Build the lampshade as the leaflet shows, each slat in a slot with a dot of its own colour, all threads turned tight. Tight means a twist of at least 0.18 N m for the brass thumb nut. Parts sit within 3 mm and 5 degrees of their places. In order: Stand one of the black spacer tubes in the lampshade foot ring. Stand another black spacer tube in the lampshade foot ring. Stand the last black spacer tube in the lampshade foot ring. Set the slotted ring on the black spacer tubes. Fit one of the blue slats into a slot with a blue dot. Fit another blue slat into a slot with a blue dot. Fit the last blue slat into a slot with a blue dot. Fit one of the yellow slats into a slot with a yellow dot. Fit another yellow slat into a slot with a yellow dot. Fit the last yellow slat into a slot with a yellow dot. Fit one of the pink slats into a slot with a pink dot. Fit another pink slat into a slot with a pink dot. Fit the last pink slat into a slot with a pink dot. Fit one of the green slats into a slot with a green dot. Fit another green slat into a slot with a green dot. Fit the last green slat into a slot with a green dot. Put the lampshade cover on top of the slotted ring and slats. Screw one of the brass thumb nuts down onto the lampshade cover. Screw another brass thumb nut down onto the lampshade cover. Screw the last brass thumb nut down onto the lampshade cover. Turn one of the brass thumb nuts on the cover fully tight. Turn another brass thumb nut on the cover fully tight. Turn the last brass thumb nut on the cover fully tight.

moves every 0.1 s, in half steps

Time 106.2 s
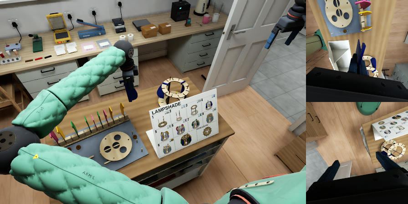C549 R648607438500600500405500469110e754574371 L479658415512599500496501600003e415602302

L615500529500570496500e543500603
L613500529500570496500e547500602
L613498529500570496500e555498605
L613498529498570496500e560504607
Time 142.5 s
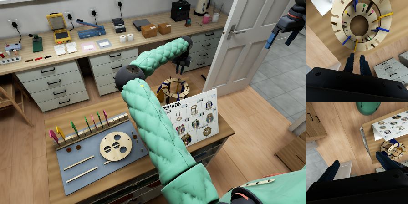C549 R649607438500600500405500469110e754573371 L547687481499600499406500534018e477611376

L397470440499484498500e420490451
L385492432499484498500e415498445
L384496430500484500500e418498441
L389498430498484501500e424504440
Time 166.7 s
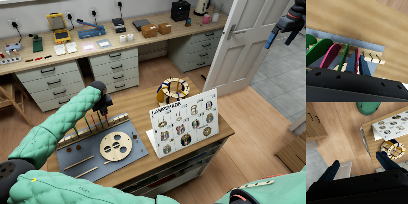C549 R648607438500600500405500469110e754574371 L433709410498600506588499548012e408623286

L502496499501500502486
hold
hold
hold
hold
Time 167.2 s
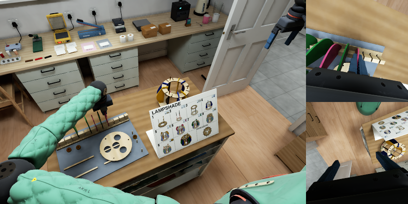C549 R648607438500600500405500469110e754574371 L433709410497600506588500548003e408623286

L501476497
L502450495500500500500
L504422494
L504406494e502476504
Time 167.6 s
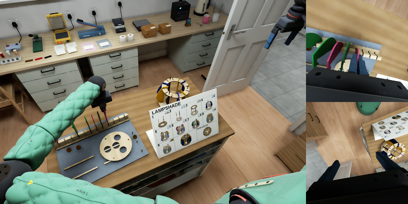C549 R648607438500600500405500469110e754574371 L433699410497600506588500548003e408621284

L502390495e503468505
L501378497e503462503
L501372497e505460506
L505368502
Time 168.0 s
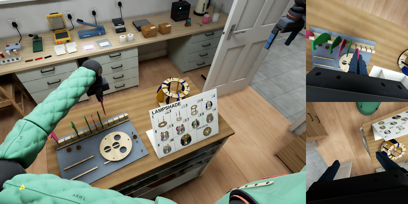C549 R648607438500600500405500469110e754574371 L433674409497600506588500548003e408613282

L526380519497502499500
L550404536497506499500
L578440559497508499500e527468591
L596478575500508500500e534474608
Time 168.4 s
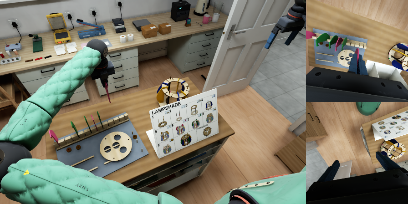C549 R648607438500600500405500469110e754574371 L445657419498600505589500545003e411606291

L607498583500510500500e541482618
L606502581500510500500e546492620
L602498578499510498500e552492617
L605498579499510498500e560492620
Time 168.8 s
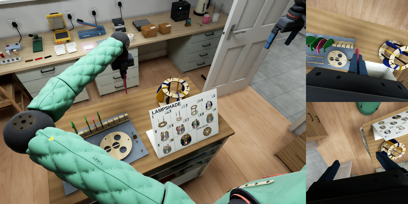C549 R648608439500600500405500469110e754574371 L466658436499600504592500538003e419602313

L602498578500510500500e563498616
L605500579500510500500e570500618
L603502580499510498500e575504615
L600502579499510498500e582504612
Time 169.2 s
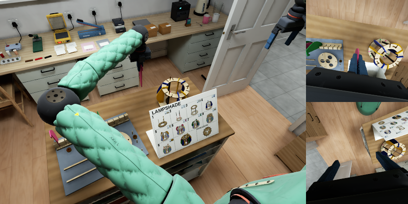C549 R649608438500600500405500469110e754574371 L488659453499600503595500532003e432601334

L601498581500512500500e589506611
L600498579500510500500e592508605
L600500579500510500500e601510605
L602500578500510500500e609512602
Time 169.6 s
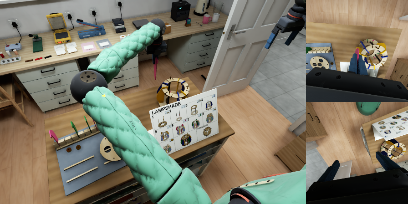C549 R649608438500600500405500469110e754574371 L509659471499600501597500524003e449600354

L602500578500510500500e615514597
L600500577500510500500e620520592
L600508577500510500500e628530591
L591522573500510500500e628536582
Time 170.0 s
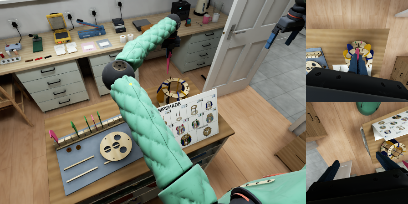C549 R649607438500600500405500469110e754573371 L530661487500600500598500517003e470602370

L568560552500508500500e601552561
L535592528e565560540
L507616506e534572526
L497618497e524574520
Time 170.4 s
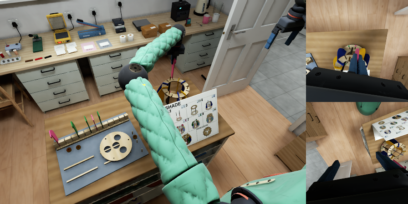C549 R649608438500600500405500469110e754573371 L537681493499600500599501515003e482611378

L496612495e522574514
L499604494e525572515
L501584493e524562513
L501560493e523544511
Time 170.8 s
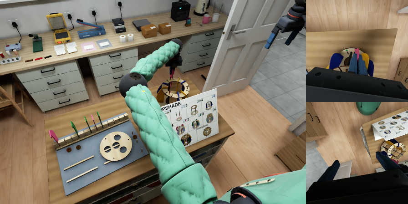C549 R649608438500600500405500469110e754573371 L538701493500600500599500515003e482623379

L499538494
L498522492
L499510494
L497502495
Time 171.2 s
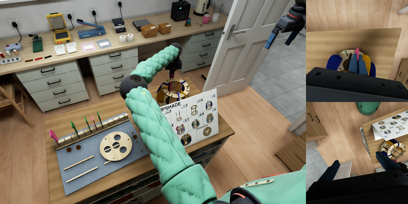C549 R649607438500600500405500469110e754574371 L538706492500600500599500515003e482626379

hold
hold
hold
hold
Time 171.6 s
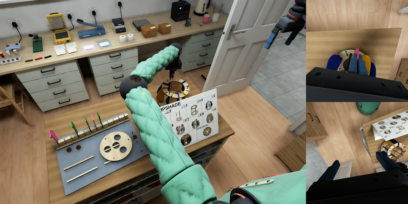C549 R649607438500600500405500469110e754574371 L538706492500600500599500515003e482626379

hold
L496496495
hold
hold
hold
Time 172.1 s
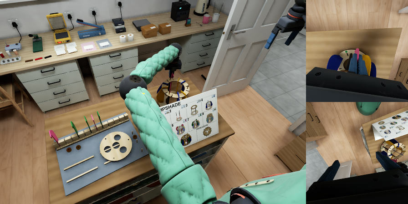C549 R649607438500600500405500469110e754574371 L537706492500600500599500515003e482626379

hold
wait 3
L500500496
L498502492
L500504487
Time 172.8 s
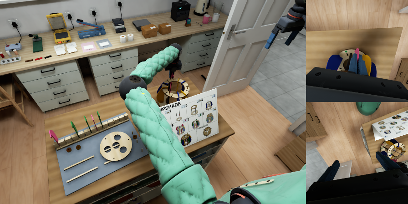C549 R649607438500600500405500469110e754574371 L537707491499600500599501515003e481627379

L502502479
L502502475
L501502473
L503504477499500498500
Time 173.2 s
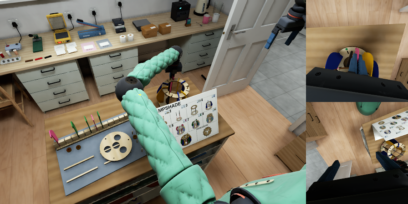C549 R649607438500600500405500469110e754574371 L538708487499600500599500515003e478627377

L503504483
L500506491
L499506494
L498504496
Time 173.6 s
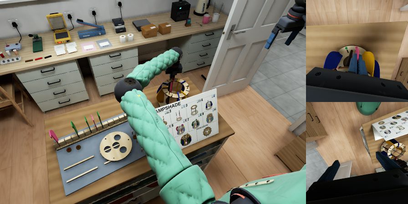C549 R649607438500600500405500469110e754574371 L538710486500600500599500515003e477628376

hold
hold
hold
L498500496
L498502496
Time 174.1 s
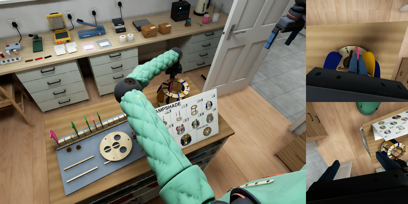C549 R649607438500600500405500469110e754574371 L538710486500600500599500515003e477628376

L498504496e523508511
L499504498e526510512
hold
L500500496
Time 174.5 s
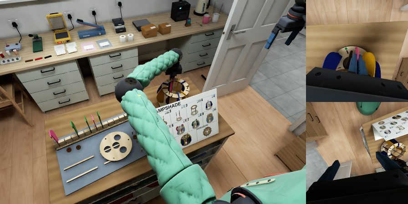C549 R649607438500600500405500469110e754573371 L538712486500600500599500515003e477628377

hold
hold
L498498496500500500515
hold
hold
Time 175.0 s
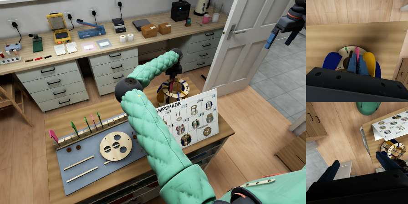C549 R649607438500600500405500469110e754573371 L538712485500600500599500515017e477628376

hold
hold
hold
L499474498
L499448498
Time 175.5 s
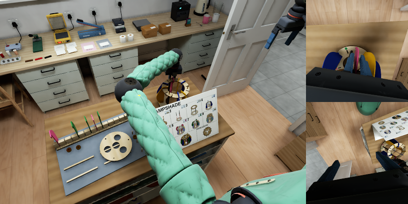C549 R649607438500600500405500469110e754573371 L538710485500600500599500515018e477627376

L498416496
L494398492e504462500
L476390480500498500500e490448492
L453404465500496500500e468456479
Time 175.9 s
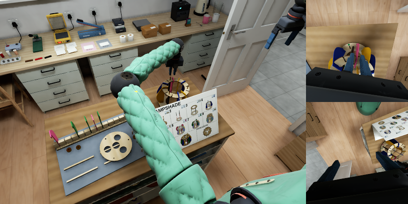C549 R649608438500600500405500469110e754574371 L537692484499600500599500515018e473617374

L424436445502494499500e438474460
L404470430502492499500e419492445
L392492424500490500500e415502436
L389496421500490500503e419502434
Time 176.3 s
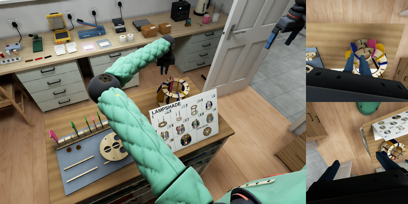C549 R648607438500600500405500469110e754573371 L519683472499600502598500521018e455612361

L391498422500492500500e421504429
L393498422500492500500e424508425
L396500422500492500500e430508424
L391500421500490500500e432508419
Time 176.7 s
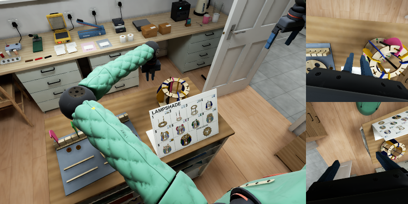C549 R649607438500600500405500469110e754573371 L497683456499600503596500527021e437611343

L391500422500490500500e438508418
L389498421500490500500e442508417
L392496424502492499500e447510419
L391498421503492501500e450510415
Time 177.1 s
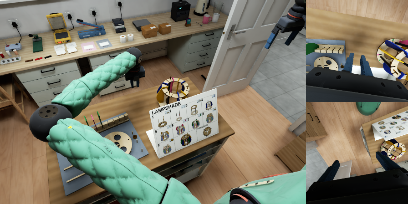C549 R648607438500600500405500469110e754574371 L474684441499600504594499533021e423611323

L393500422501492502500e457506416
L393498422500490500500
L394496423500490500500
L395498425501492502503e469514419
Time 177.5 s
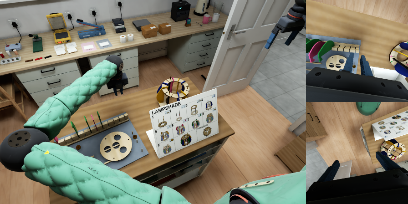C549 R648607438500600500405500469110e754574371 L453684425499600505592499539021e413613302

L394500423501492502500e474508420
L391498422501490502500e477508416
L397500424502490499500e481516425
L400506427500492500500e484518428
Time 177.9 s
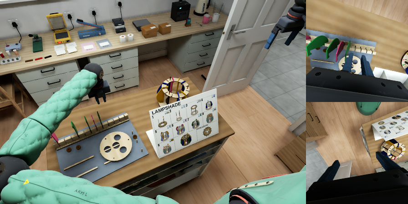C549 R648607438500600500405500469110e754574371 L431684410498600506589499545024e408615282

L417520439501492502500e490516450
L442534456e495518469
L470532478e498510492
L490526492
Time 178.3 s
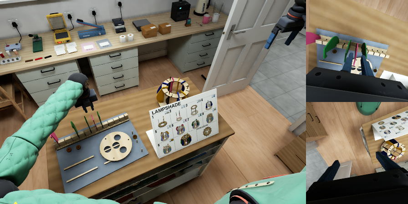C549 R648607438500600500405500469110e754574371 L417690400497600506588500548024e406618272

hold
hold
hold
L503496497
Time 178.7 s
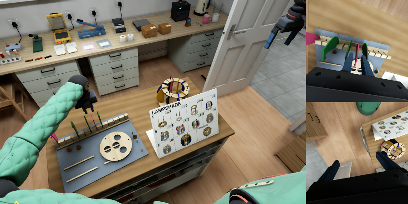C549 R648607438500600500405500469110e754574371 L417692400497600506588500548024e406618272

hold
hold
L503498501
L504498500
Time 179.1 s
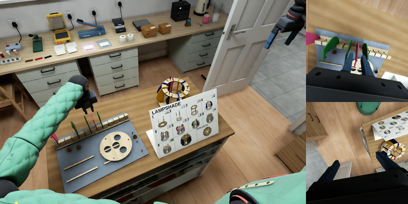C549 R648607438500600500405500469110e754574371 L417692400497600506588500548024e406618272

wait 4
L502496499
hold
hold
hold
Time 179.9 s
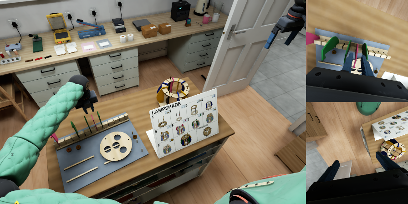C549 R648607438500600500405500469110e754574371 L418692401497600506588500548024e406618272

L502510499
L502526499500500500496
L503542501
L501548502500500500491
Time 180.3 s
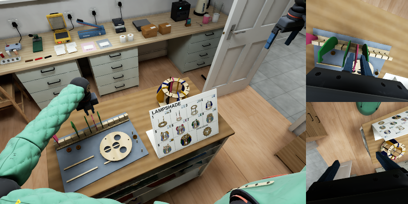C549 R648607438500600500405500469110e754574371 L418697401497600506588500548020e406620273

L501552502
L501552502
L503538501
L502524499
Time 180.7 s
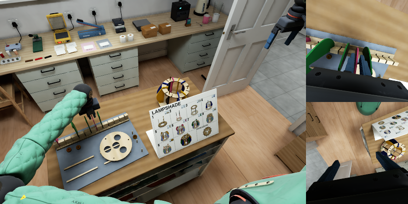C549 R648607438500600500405500469110e754574371 L417708402497600505588500548015e406623275

Le503498516
L501500497502500499497
hold
hold
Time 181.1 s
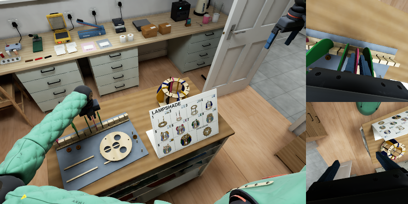C549 R648607438500600500405500469110e754574371 L417709402498600506588499548014e406623275

L502498499500500500486
hold
hold
hold
hold
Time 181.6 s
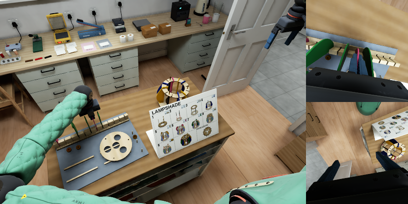C549 R648607438500600500405500469110e754574371 L417709402497600506588499548003e406623276

L503474497
L502450495
L504422494
L506406493e501478502
